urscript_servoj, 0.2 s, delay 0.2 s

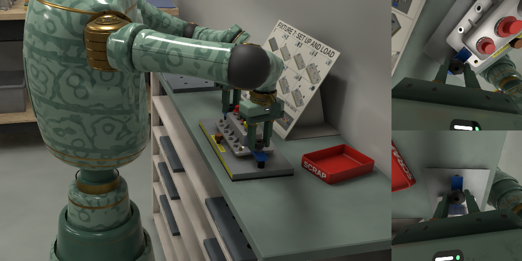R joints 98 37 -109 110 111 -87 168, 434 -154 77, 0 0 -100, -94 -35 0, 36. L joints 64 28 -68 112 113 -132 -111, 407 100 78, 0 1 -100, -81 -59 0, 34. Torso joints 353. Base. Camera 90 -1375 691, 13 90 -42, 99 -13 3
servoj([1.7135, 0.6468, -1.8991, 1.9131, 1.9311, -1.5153, 2.9347]) # right
rq_move(172) # right
servoj([1.1121, 0.4866, -1.1901, 1.9472, 1.9778, -2.3093, -1.9300]) # left
rq_move(176) # left
set_torso([0.353])
set_base([0.000, 0.000, 0.0000])

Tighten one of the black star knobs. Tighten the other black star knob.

servoj([1.7149, 0.6516, -1.8989, 1.9177, 1.9224, -1.5128, 2.9438]) # right
rq_move(135) # right
servoj([1.1129, 0.4872, -1.1903, 1.9485, 1.9793, -2.3094, -1.9288]) # left
rq_move(134) # left
set_base([0.000, 0.000, 0.0001])
